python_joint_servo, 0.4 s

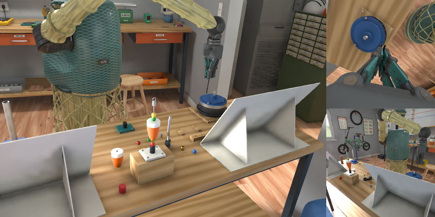R joints 129 -16 60 82 139 63 160, 605 373 182, 1 1 -100, -100 -8 -1, 3. Torso joints 555. Camera 1502 -578 613, -72 54 -44, 58 81 5
arm.servo_j([2.253, -0.275, 1.052, 1.425, 2.422, 1.107, 2.793])
arm.gripper.move(0.003)
torso.move(0.555)

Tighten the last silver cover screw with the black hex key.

arm.servo_j([2.260, -0.285, 1.040, 1.416, 2.443, 1.110, 2.858])
arm.gripper.move(0.031)
